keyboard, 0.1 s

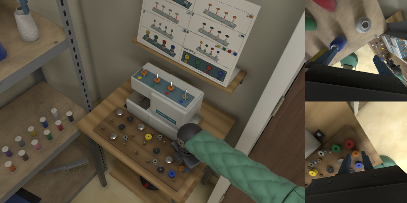R 137 967 469, 0 100 0, 49 0 -87, 32. L -413 455 696, 0 100 0, 100 0 7, 110. Camera 1715, 2 78 63, 100 -2 0

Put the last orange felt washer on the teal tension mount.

R> f4
